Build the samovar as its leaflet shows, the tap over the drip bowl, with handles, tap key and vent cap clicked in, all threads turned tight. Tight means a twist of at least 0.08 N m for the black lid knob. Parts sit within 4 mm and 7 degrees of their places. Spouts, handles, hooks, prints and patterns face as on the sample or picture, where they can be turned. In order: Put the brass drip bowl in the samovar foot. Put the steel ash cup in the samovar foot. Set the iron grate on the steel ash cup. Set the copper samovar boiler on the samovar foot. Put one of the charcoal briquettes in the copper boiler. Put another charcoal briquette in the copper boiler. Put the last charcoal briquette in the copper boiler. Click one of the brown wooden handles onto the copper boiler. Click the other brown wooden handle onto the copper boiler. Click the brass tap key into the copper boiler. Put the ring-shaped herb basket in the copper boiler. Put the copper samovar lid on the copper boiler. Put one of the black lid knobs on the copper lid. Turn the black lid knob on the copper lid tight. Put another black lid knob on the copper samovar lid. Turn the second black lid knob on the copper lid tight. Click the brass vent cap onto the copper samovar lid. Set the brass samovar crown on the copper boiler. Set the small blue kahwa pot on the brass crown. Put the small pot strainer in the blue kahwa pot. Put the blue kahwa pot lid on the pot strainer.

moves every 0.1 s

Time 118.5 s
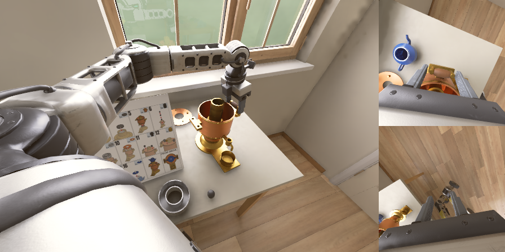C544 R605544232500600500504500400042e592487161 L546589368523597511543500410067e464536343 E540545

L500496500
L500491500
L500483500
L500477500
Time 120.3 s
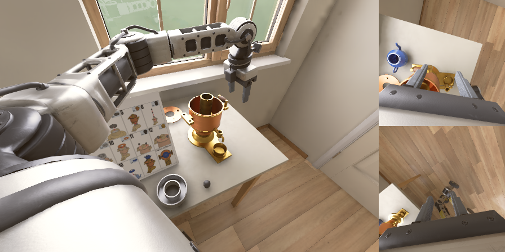C544 R605544232500600500504500400042e592488161 L546576368523597510543500410067e464530343 E540545

L500500500 B461502431
B461503430
R500499500 L500500500500501500500 B463503433
B468502441
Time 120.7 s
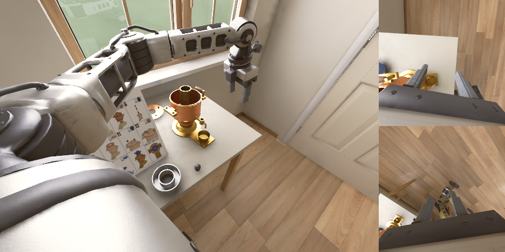C544 R605544232500600500504500400042e592488161 L546576368523597510542500409067e465530343 E540545

L500501501500500500500 B474501453
L500501501 B481501466
R500501502 L499501502 B490500482
R500500503 L498501502 B494500500
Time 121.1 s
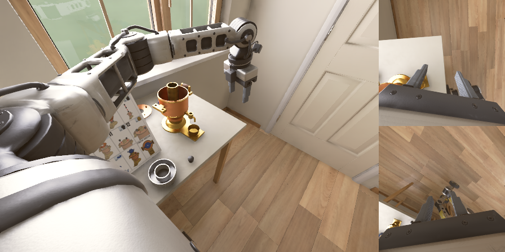C544 R605544232500600500504500400042e592488161 L546575368523597511542500409067e465530343 E540545

L499501502 B486500520
B473499537
B464498547
R498499499 L498498499 B465499545
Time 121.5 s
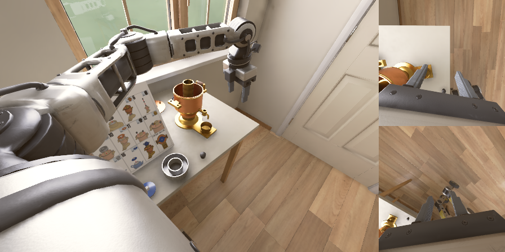C544 R605544232500600500504500400042e592487162 L546576368522597510542500409067e464530343 E540545

B475500531
R501501501
R502501499 L503501500
hold
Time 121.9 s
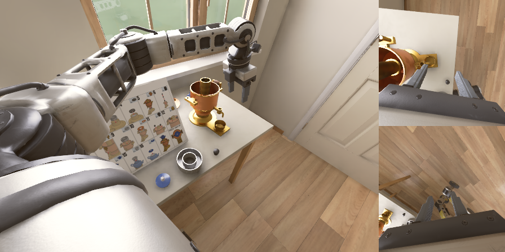C544 R605544232500600500504500400042e592487161 L546576368523597510542500409067e464530343 E540545

hold
hold
hold
hold
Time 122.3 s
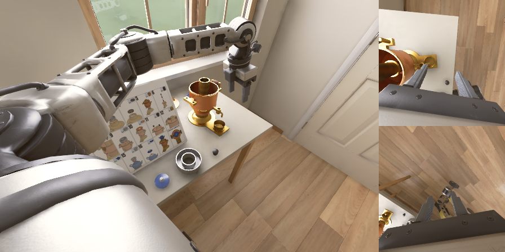C544 R605544232500600500504500400042e592488161 L546576368523597510542500409067e464530343 E540545

L496498502
L490496505
L481493510
L471491515500499500500
